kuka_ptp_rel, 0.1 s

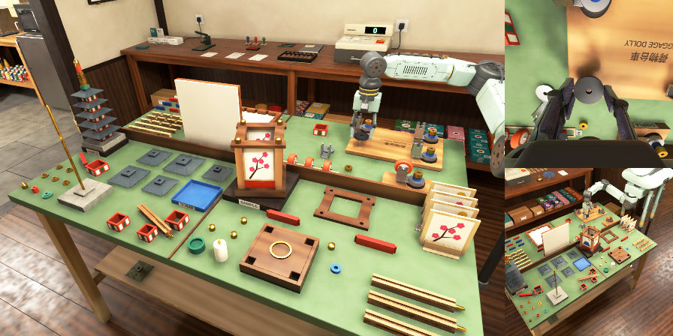R joints 91 101 -78 108 104 -97 114, 604 -268 79, 0 0 -100, -100 8 0, 49. Torso joints 595. Base. Camera 615 829 642, 30 -77 -56, -94 -33 -5

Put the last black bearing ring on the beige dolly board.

PTP_REL {A1 0.01, A2 -0.34, A3 -0.33, A4 0.21, A5 -0.41, A6 0.23, A7 0.09}
GRIP(43.4)
